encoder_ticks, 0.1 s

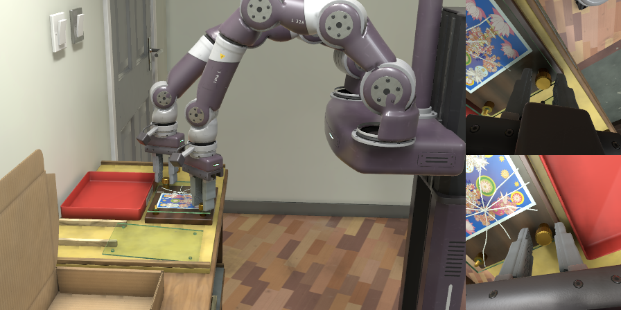R joints -12 57 25 53 0 46 119, 561 -78 60, -1 0 -100, 96 -30 -1, 32. L joints -15 40 30 87 0 24 -120, 449 85 61, -1 0 -100, -70 71 1, 31. Torso joints 751. Base. Camera 338 1366 613, 3 -95 -32, -100 -4 1
1907,2697,2328,2648,2050,2572,3407,32,1876,2499,2387,3037,2046,2325,681,31,751,0,0,2048

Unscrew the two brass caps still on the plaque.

1906,2699,2326,2647,2050,2574,3406,0,1876,2496,2389,3040,2044,2317,689,0,751,0,0,2048
